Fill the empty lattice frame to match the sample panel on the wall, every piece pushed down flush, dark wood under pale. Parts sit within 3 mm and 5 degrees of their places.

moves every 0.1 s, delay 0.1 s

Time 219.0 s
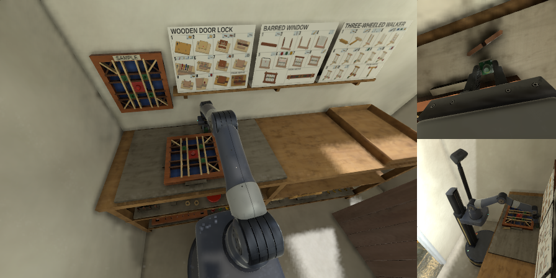C548 R495682439497598521599500515027e515589351 E492548

hold
hold
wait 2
R501485498
R500471495
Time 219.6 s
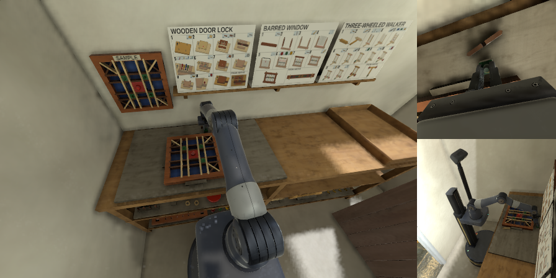C548 R495682439497598522599500515014e515589351 E492548

R495464483
R489469468501500499500
R482481455502500498500
R477493445502500498500
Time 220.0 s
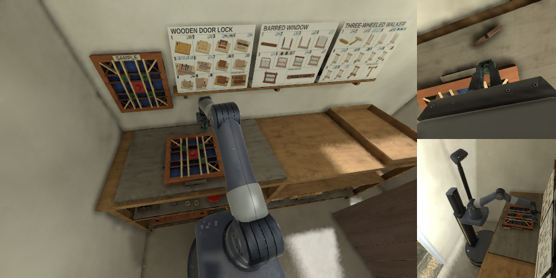C548 R493670432497597523599499515014e514574345 E492548

R476499442502500498500
R476499441502500498500
R476499441502500498500
R476499442502500498500
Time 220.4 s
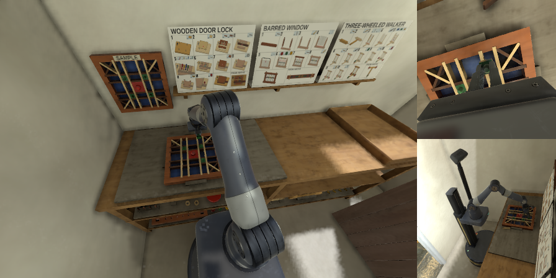C548 R482668408501596527599495515014e508557331 E492548

R476499441502500498500
R477499443502501498500
R477500444503501498500
R478503446502500498500
